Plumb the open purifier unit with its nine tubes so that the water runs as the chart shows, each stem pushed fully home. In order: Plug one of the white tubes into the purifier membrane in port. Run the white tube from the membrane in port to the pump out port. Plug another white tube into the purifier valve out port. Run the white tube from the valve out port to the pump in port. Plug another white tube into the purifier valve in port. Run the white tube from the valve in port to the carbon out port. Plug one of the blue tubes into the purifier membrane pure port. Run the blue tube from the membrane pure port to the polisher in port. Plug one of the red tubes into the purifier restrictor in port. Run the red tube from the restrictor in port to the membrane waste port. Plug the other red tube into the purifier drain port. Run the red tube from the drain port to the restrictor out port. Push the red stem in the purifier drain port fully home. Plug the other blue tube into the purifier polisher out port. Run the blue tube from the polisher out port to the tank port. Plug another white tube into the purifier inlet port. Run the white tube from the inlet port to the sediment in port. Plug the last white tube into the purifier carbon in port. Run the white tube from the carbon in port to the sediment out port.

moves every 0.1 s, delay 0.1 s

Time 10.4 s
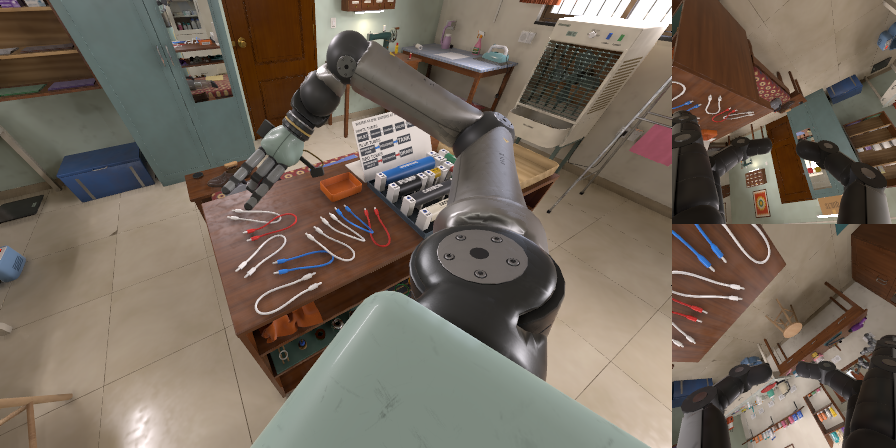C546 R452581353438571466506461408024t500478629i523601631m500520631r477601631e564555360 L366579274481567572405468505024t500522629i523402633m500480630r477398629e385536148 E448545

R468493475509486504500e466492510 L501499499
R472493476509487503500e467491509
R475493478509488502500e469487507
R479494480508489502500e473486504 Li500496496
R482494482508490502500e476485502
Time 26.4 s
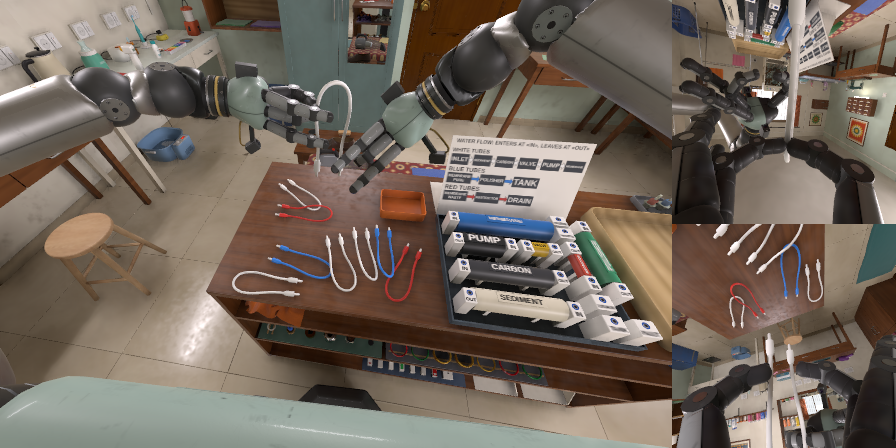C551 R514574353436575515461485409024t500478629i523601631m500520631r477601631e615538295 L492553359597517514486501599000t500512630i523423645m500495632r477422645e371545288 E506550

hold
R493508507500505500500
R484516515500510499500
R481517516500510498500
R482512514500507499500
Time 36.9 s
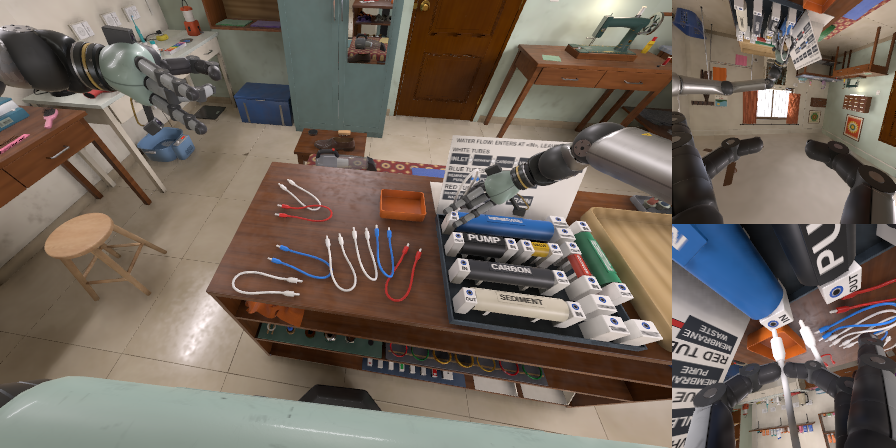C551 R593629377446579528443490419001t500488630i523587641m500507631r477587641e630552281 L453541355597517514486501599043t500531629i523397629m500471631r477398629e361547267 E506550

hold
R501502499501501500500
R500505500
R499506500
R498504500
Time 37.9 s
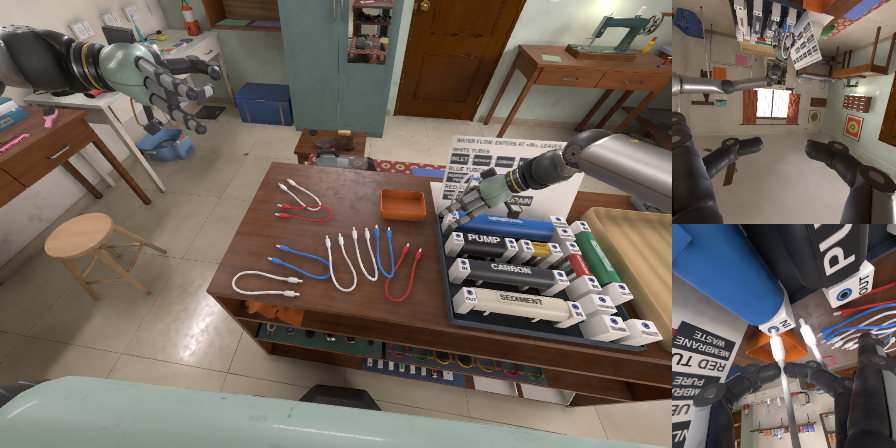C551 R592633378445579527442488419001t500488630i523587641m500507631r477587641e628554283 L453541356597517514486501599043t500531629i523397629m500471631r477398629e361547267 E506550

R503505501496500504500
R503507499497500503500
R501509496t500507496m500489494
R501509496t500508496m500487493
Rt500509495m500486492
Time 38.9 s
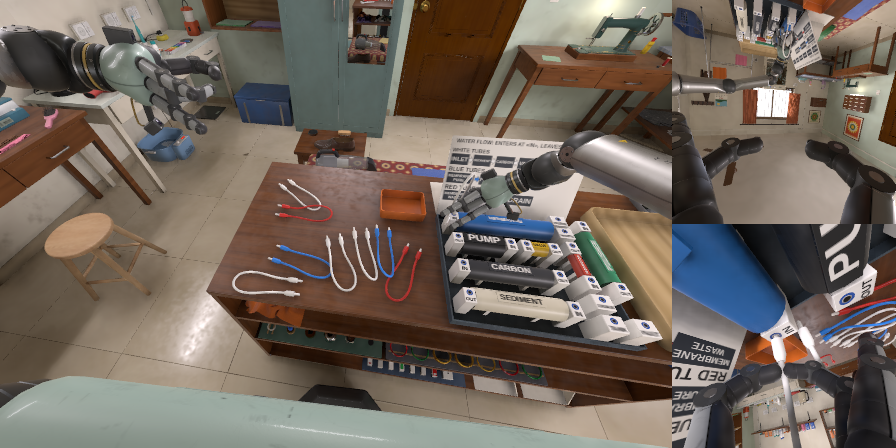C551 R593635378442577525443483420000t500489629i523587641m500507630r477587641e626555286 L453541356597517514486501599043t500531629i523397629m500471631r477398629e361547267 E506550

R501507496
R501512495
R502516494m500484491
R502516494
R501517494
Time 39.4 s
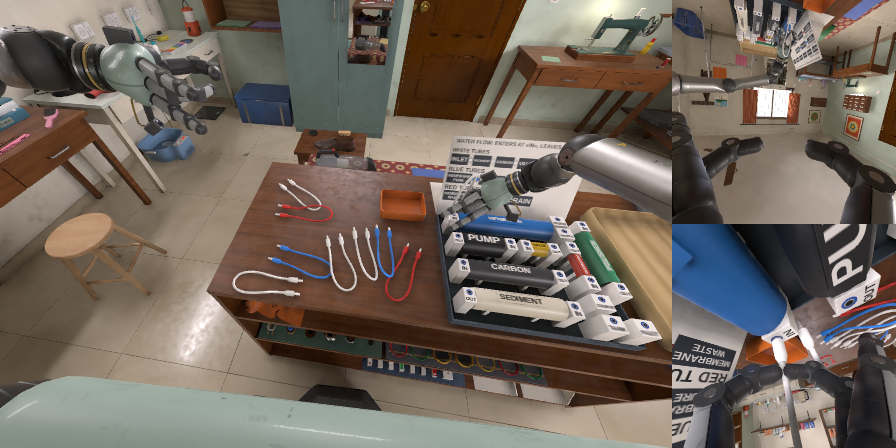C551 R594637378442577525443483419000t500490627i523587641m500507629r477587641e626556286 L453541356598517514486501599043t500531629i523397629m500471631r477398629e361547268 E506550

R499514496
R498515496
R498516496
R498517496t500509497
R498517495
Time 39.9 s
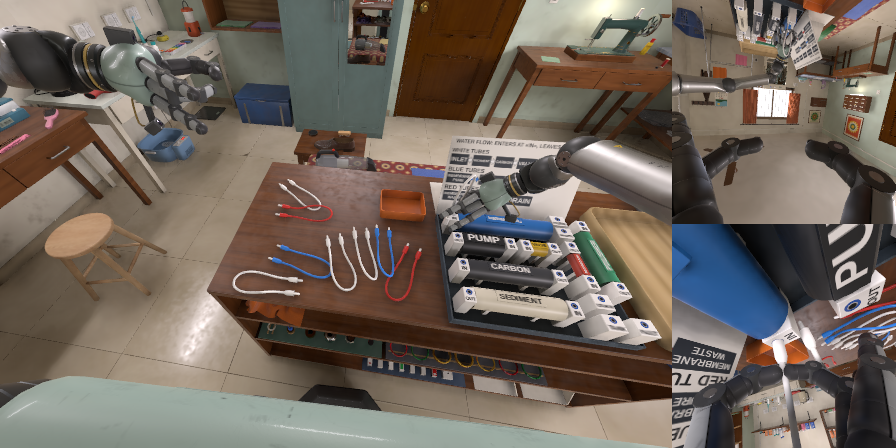C551 R593638379442577526443484420000t500490626i523587641m500507628r477587641e626557287 L453541356598517514486501599043t500531629i523397629m500471631r477398629e361547269 E506550

R498516495m500484493
R498511496
R499505497
R499504497
hold
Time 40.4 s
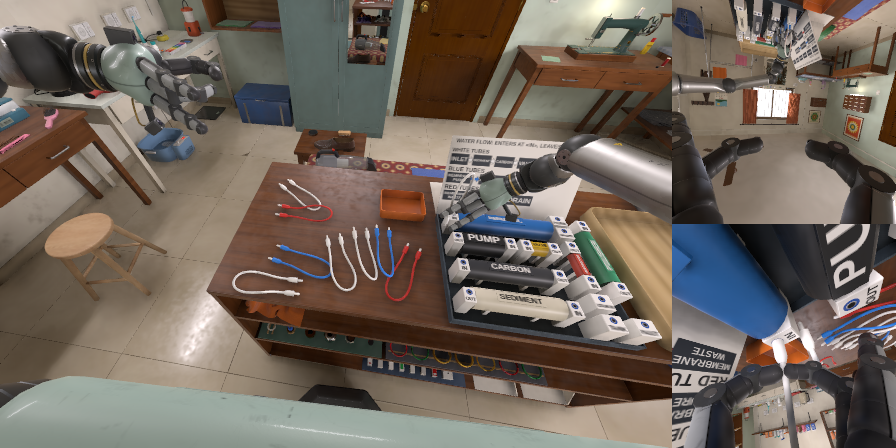C551 R593637378442578525443483420000t500490627i523587641m500507630r477587641e625556287 L453541356597517514486501599043t500531629i523397629m500471631r477398629e361547268 E506550

hold
hold
R499506498499500500500
R499504498
R499499497
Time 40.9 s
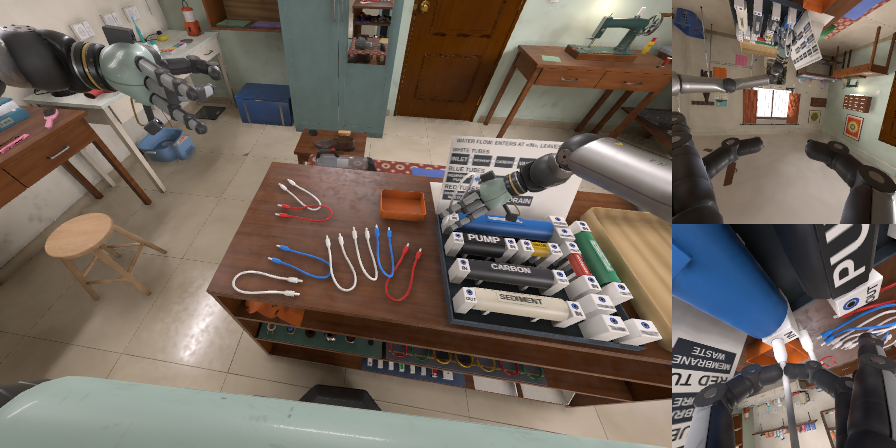C551 R593637378442578524443483420000t500490628i523587641m500507630r477587641e625556287 L453541356597517514486501599043t500531629i523397629m500471631r477398629e361547268 E506550

R499495497m500484491
R499495498
Rt500508495m500486491
Rt500509494m500485490
Rt500510494m500484489
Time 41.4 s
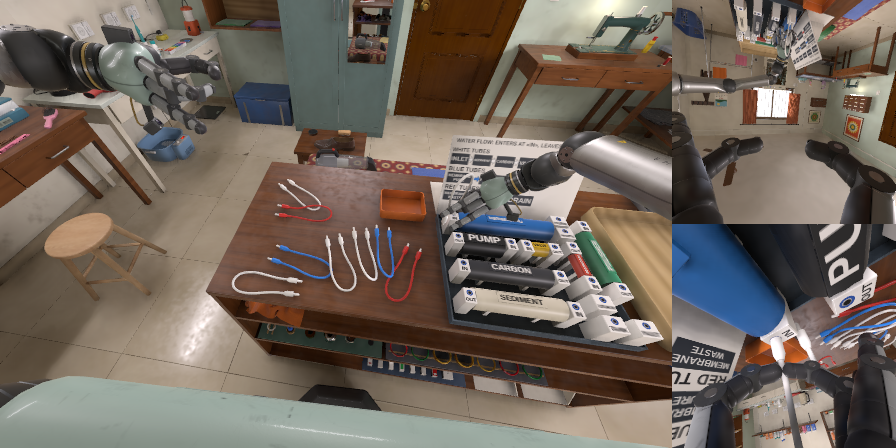C551 R592636377442578524443482420000t500489629i523587641m500506631r477587641e625555286 L453541355597517514486501599043t500531629i523397629m500471631r477398629e361547267 E506550

hold
hold
Rt500509494i500501499m500486490r500501499
Rt500503497i500506496m500495495r500506496
Rt500494499i500512491m500507498r500512491
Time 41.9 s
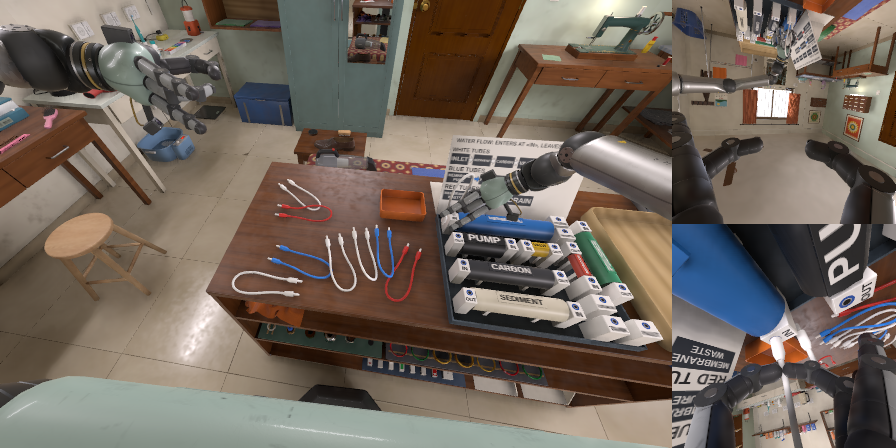C551 R592636377442578524443482420000t500489629i523588640m500506631r477588640e625555286 L453541355597517514486501599043t500531629i523397629m500471631r477398629e361547267 E506550

Rt500490500i500513490m500513499r500513490
Rt500489500m500514499
Ri500507494r500507494
Rt500496500i500504496m500504500r500504496
Rt500499500i500504496r500504496
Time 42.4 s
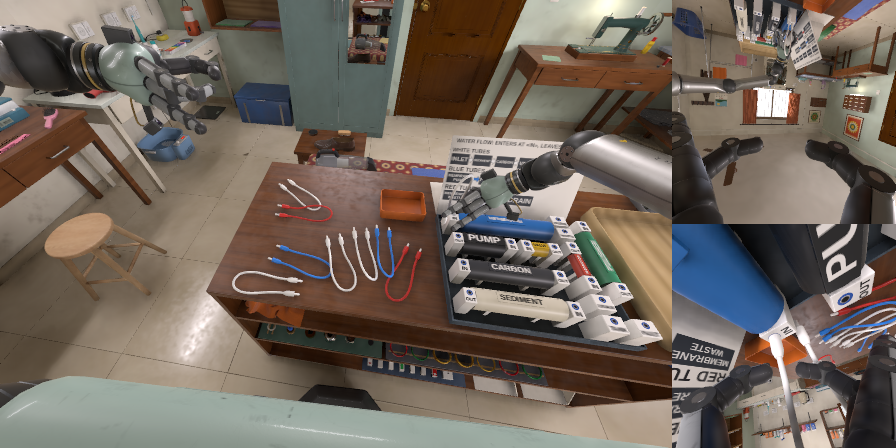C551 R593636378442578524443482420025t500478628i523600632m500521630r477600632e626555286 L453541355597517514486501599043t500531629i523397629m500471631r477398629e361547267 E506550

R503499497i500504496m500499501r500504496
R510496493500501500500i500502498r500502498
R515492490500502500500
R517490487500503500500
R515489484500505500500
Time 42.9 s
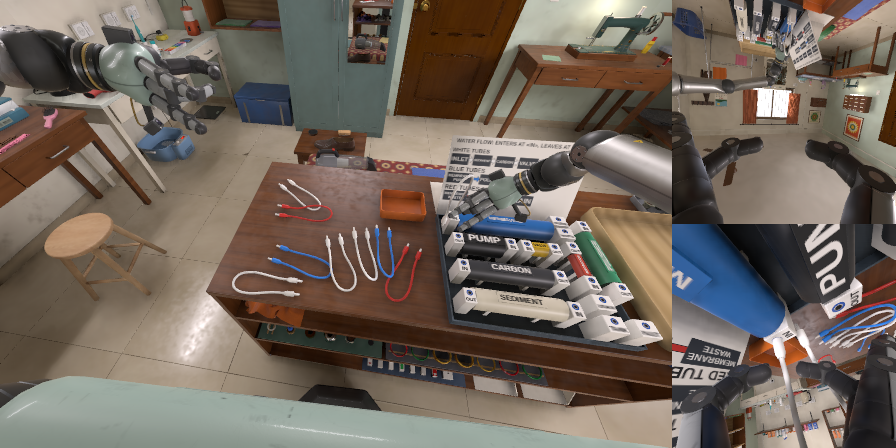C551 R599633373443578526440482422024t500478629i523597634m500520631r477597634e629554281 L453541355598517514486501599043t500531629i523397629m500471631r477398629e361547267 E506550

R510489482501508499500i500502498r500505495
R502490482502510499500
R495493483502512498500
R490496484502514497500
R486498484503515497500
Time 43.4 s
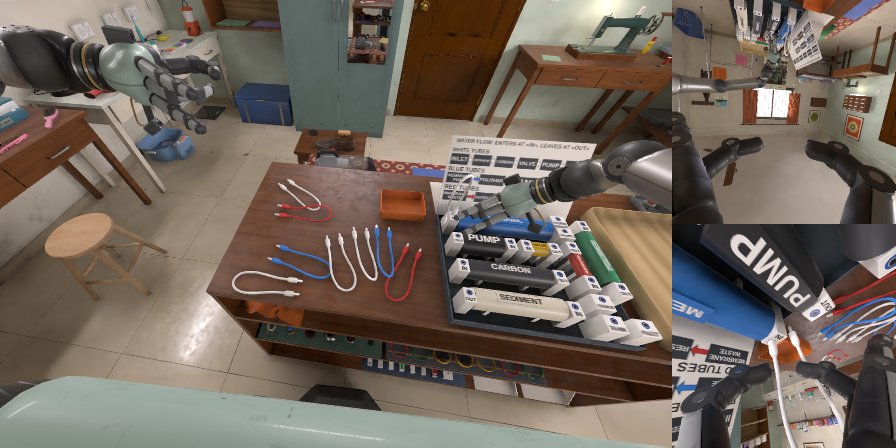C551 R598629365454579541423487437024t500478629i523596635m500520631r477598633e640554264 L453541356597517514486501599043t500531629i523397629m500471631r477398629e361547267 E506550

R483498485503515497500
R483499485503514497500
R485499487503512497500
R492499492502507499500
Re500498501
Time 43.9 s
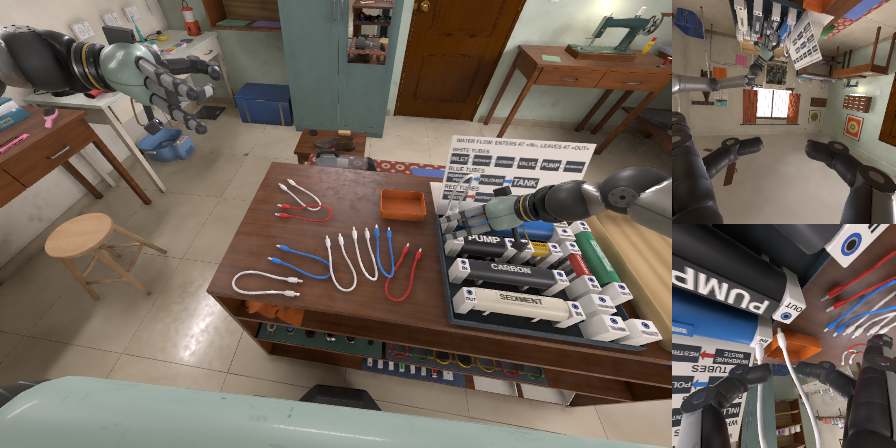C551 R592629360467578552411493454024t500478629i523596635m500520631r477598633e644556255 L453541356598517514486501599043t500531629i523397629m500471631r477398629e361547268 E506550

hold
hold
hold
R495505502502507498500
R491511505504514497500
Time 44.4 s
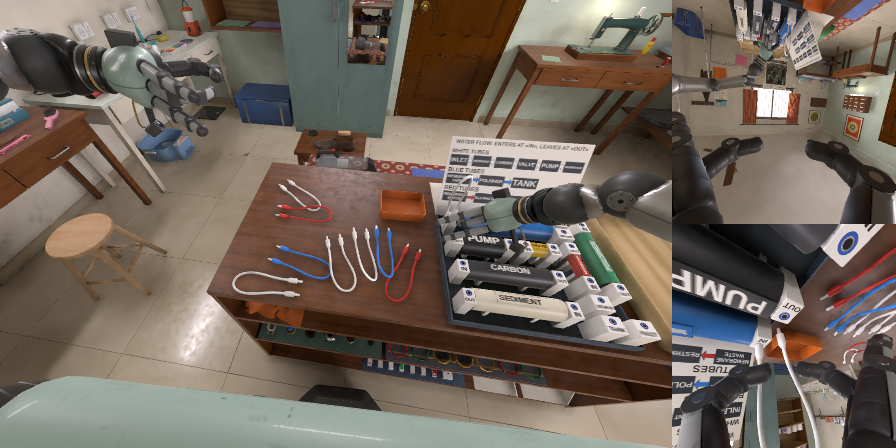C551 R590632361472578556408495460024t500478629i523595635m500520631r477598633e643556255 L453542356597517514486501599043t500531629i523397629m500471631r477398629e361547267 E506550

R488513506505516497500
R489512507505516497500
R490511507504515497500
R491511508504514497500e491505522
R492509510503511498500
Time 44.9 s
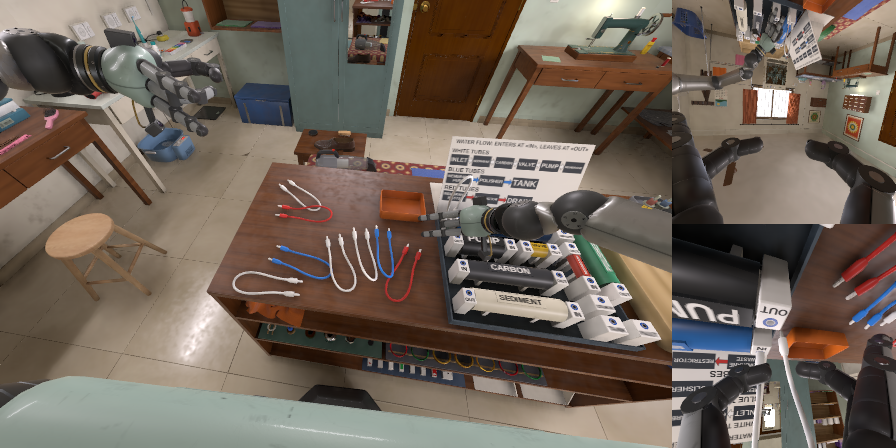C551 R586638365491575566401502485024t500478629i523595635m500520631r477598633e640560263 L453542356597517514486501599043t500531629i523397629m500471631r477398629e361547267 E506550

R494506512502507498500
R497504514501504499500
R499502515
R500501509
R500500502
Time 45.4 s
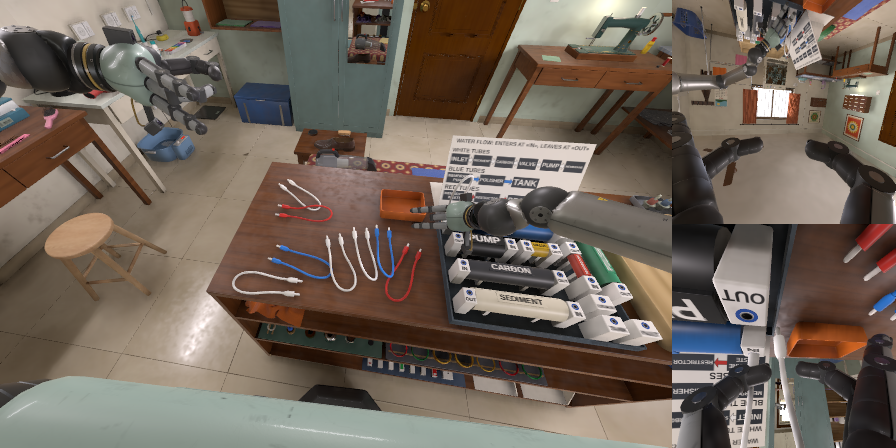C551 R584640372497574567400504492024t500478629i523595635m500520631r477598633e636561271 L453541356597517514486501599043t500531629i523397629m500471631r477398629e361547267 E506550

hold
hold
R500499500t500502500i500507494m500498499
R500499501t500505500m500495499
Rm500495500
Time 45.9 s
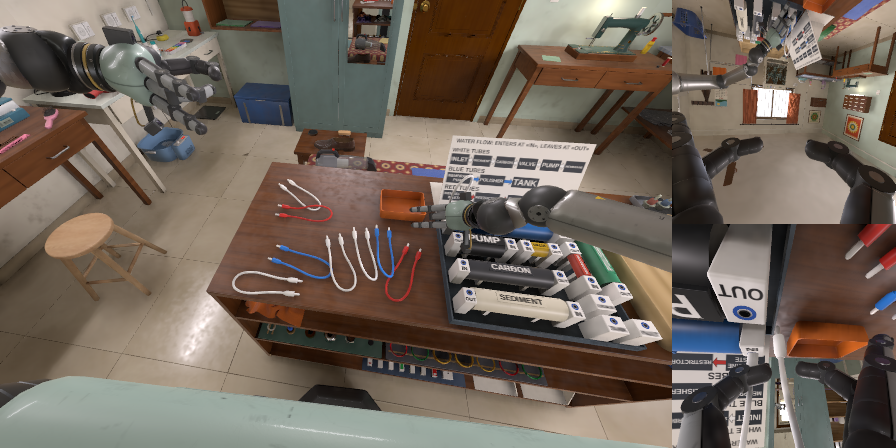C551 R584640373497574567400504492019t500480629i523599632m500517630r477598633e636561271 L453541356597517514486501599043t500531629i523397629m500471631r477398629e361547267 E506550

Rt500504500m500495500
R500499499t500503500m500495500
Rt500503500m500495500
Rt500503500m500495500
Rt500504500m500495500
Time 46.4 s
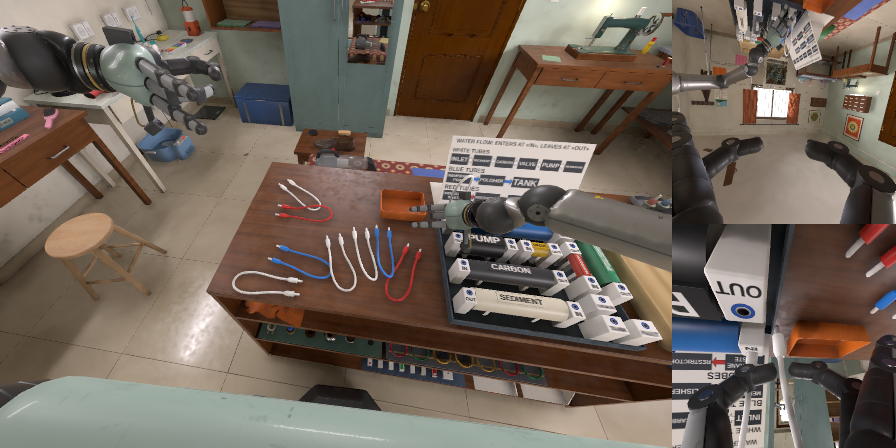C551 R584640373497574568400504492008t500485629i523600631m500510631r477598633e636561272 L453541356597517514486501599043t500531629i523397629m500471631r477398629e361547267 E506550

Rt500504500m500495500
Rt500504500m500495500
Rt500505500m500495500
Rt500505499m500494499
Rt500503498m500496498
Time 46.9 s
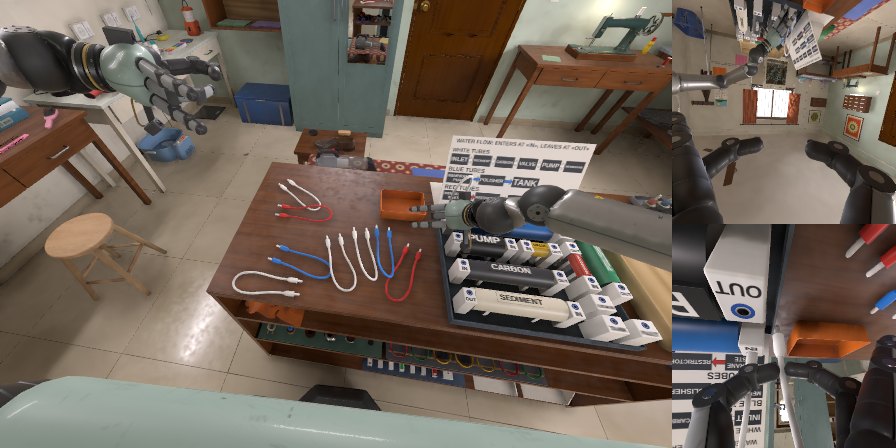C551 R584640373497574568400504492003t500487631i523601631m500508632r477598633e636561272 L453541356597517514486501599043t500531629i523397629m500471631r477398629e361547267 E506550

Rt500507495i500499500m500489493r500502498
R500498499t500510493i500496503m500484489r500499501
R501490499500501501500t500511492i500494505m500483488r500496503
R501481499500503502500t500511493i500495504m500483489r500495504
R502476500499504503500i500496503r500495504
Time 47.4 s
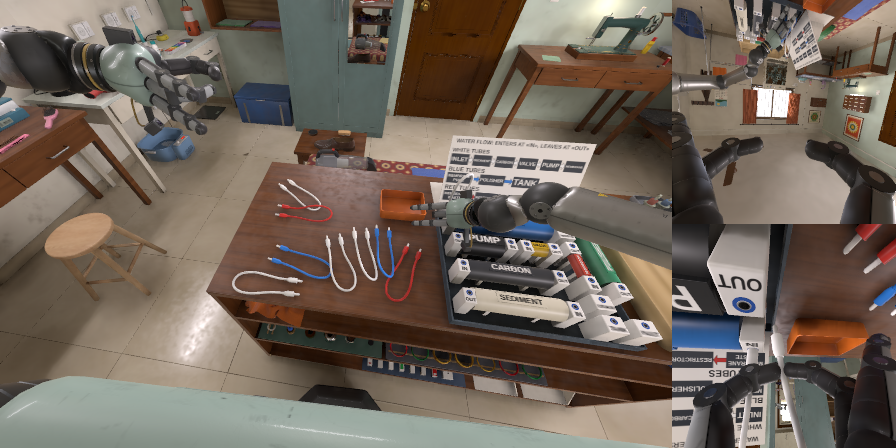C551 R584636373497574568400502494001t500488629i523593637m500507631r477594636e636560271 L453541356597517514486501599043t500531629i523397629m500471631r477398629e361547267 E506550

R503474500497506504500r500495504
R504473498497506505500i500497502
R504476495497506506500
R507482488498504504500i500498501
R508487481498501502500
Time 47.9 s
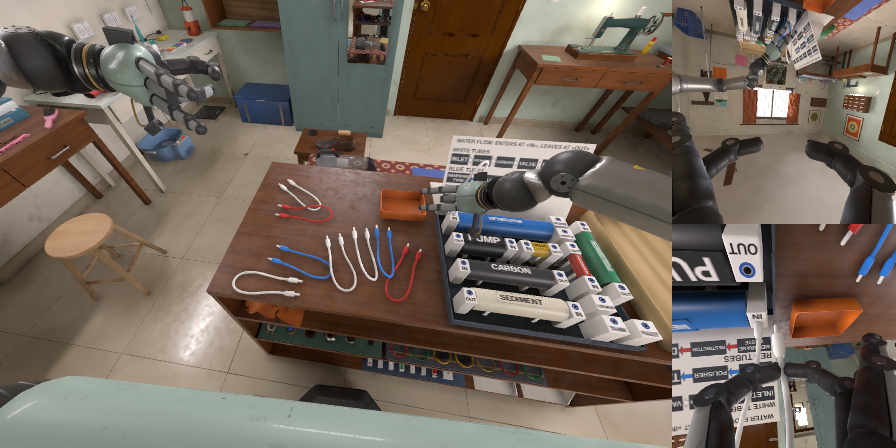C551 R587623370497577564400493504001t500488629i523589640m500507631r477588641e638555269 L453541356598517514486501599043t500531629i523397629m500471631r477398629e361547267 E506550

R508492474499498501500i500498501
R509495469500496501500i500496502
R510498467500495501500m500484490
R509498470500496500500i500496502
R505498482i500496502
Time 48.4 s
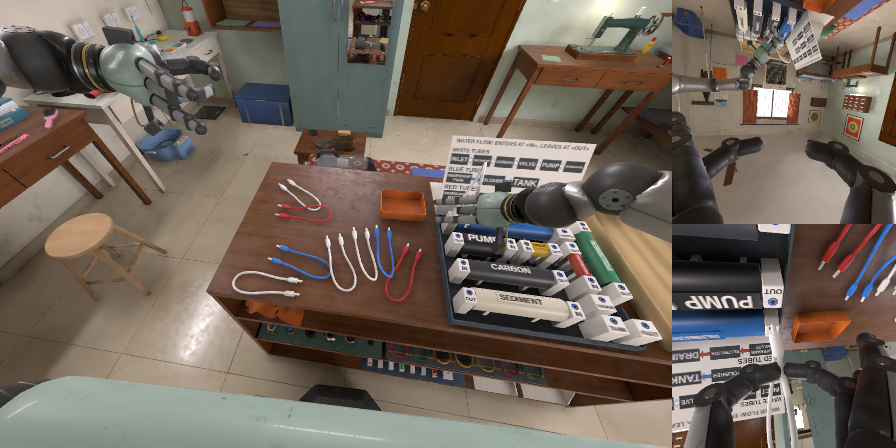C551 R591621355492577563400492498001t500488629i523584642m500507631r477588641e644555254 L453541356597517514486501599043t500531629i523397629m500471631r477398629e361547268 E506550

R501499494500499500500i500496502
Ri500496502
Ri500497501
Ri500497501
hold
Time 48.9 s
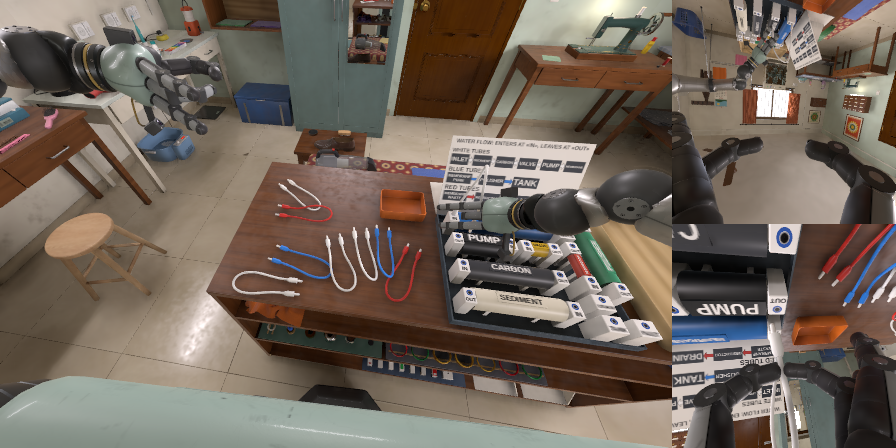C551 R591621354492577563400492497001t500488629i523579645m500507631r477588641e644554252 L453541356597517514486501599043t500531629i523397629m500471631r477398629e361547267 E506550

R500500498i500498501
R499505501504503503500
R499510503507506506500
R500511503508506507500
R500510502507505506500
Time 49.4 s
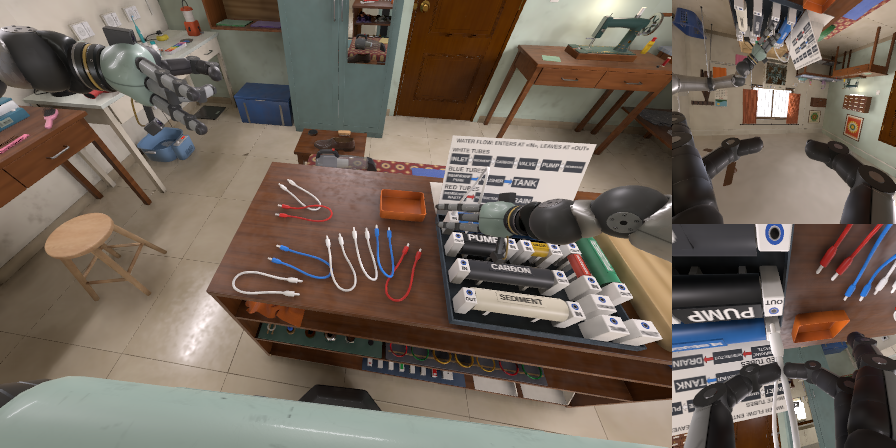C551 R591626356491571570401484503001t500488629i523577645m500507631r477588641e645557249 L453541356597517514486501599043t500531629i523397629m500471631r477398629e361547267 E506550

R499511502505504504500e500504499
R499509502504502503500e500502500
R500504502
hold
hold
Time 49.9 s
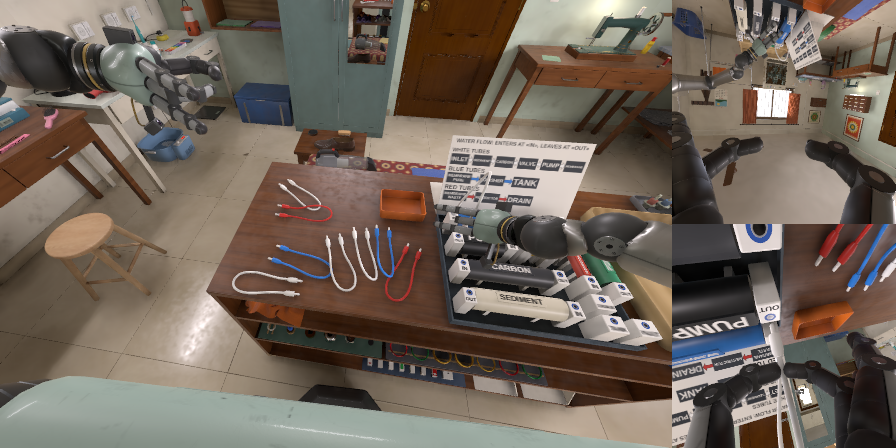C551 R590629357491567573402480505001t500488629i523577645m500507631r477588641e645558248 L453541356597517514486501599043t500531629i523397629m500471631r477398629e361547267 E506550

R500499498
hold
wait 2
R500501498499501500500
R500503498498501500500
R500504500
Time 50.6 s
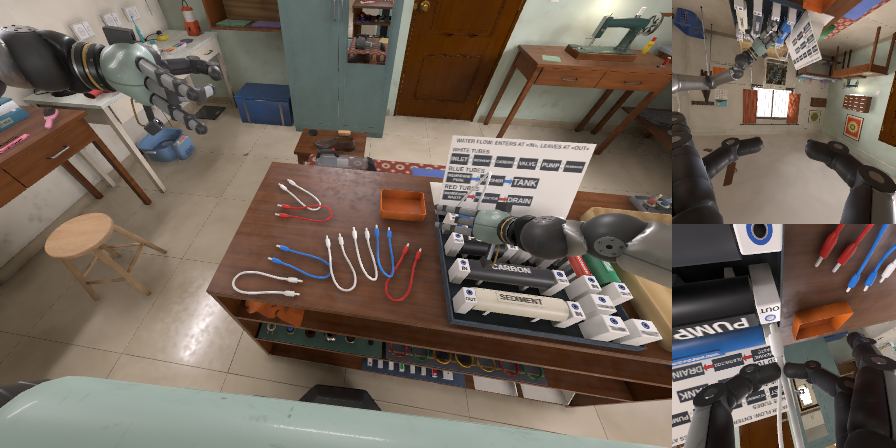C551 R590630357491568573402480506001t500488629i523577645m500507631r477588641e645558249 L453541356597517514486501599043t500531629i523397629m500471631r477398629e361547267 E506550

R500505501
R499504501
R499503501
R500503501
R500503500
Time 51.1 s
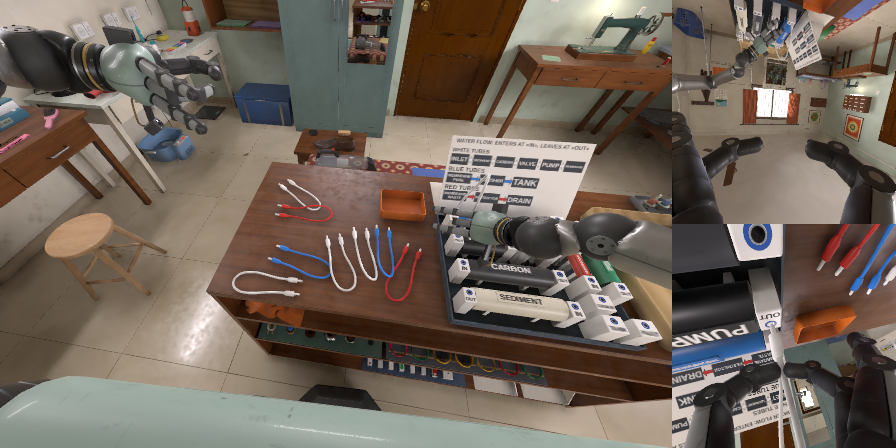C551 R590632358491569572402481506001t500488629i523577645m500507631r477588641e645559251 L453541356597517514486501599043t500531629i523397629m500471631r477398629e361547267 E506550

R500503499
R500504497
R501506496
R501508496
hold
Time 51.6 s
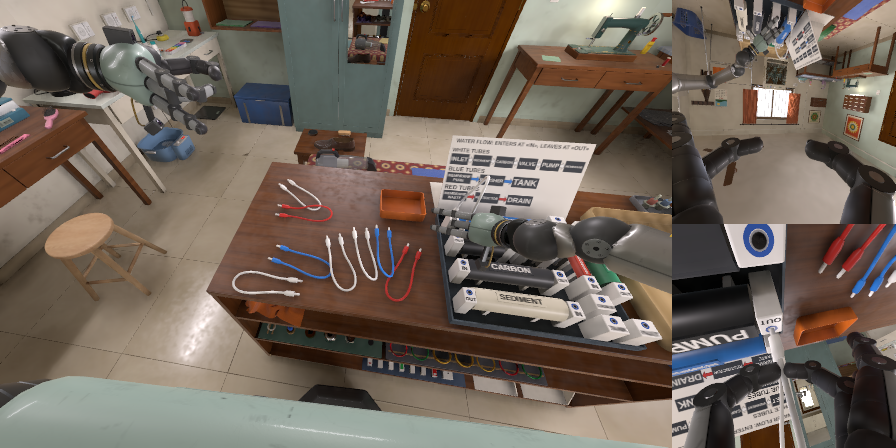C551 R590634358491568573402480506001t500488629i523577645m500507630r477588641e645560251 L453541356597517514486501599043t500531629i523397629m500471631r477398629e361547268 E506550

R501505498
hold
hold
R500504498
R500506497
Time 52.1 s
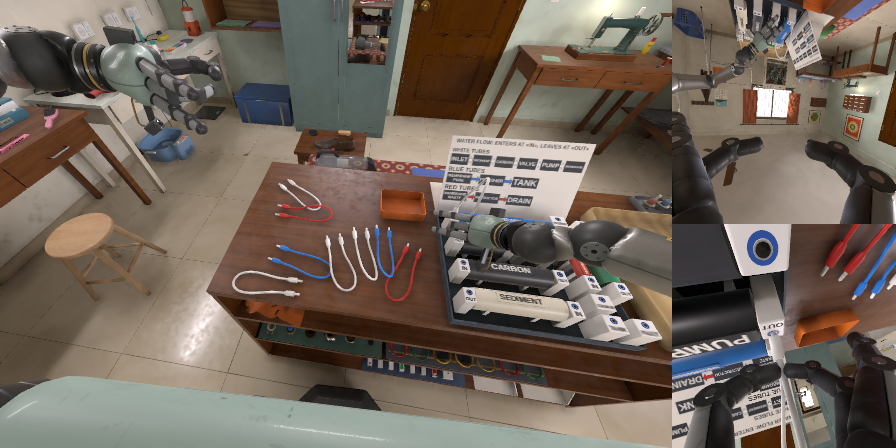C551 R590635358491568573402481506001t500488629i523577645m500507630r477588641e645560251 L453541356597517514486501599043t500531629i523397629m500471631r477398629e361547268 E506550

R501509496
R501512495
R501515494
R501518494
R501520495
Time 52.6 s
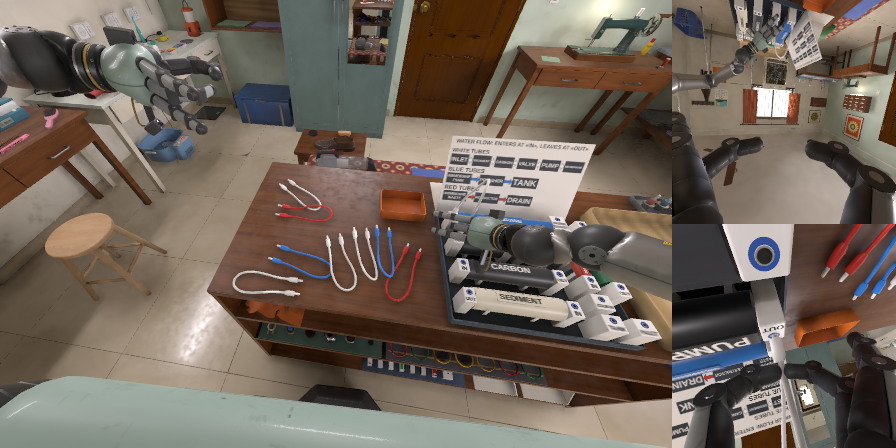C551 R591636358492567574402480507000t500489627i523577645m500507628r477588641e645561251 L453541356598517514486501599043t500531629i523397629m500471631r477398629e361547268 E506550

R500521495
R500521495497499500500t500508497
R499522496m500483494
R499523496
R500523496m500484495
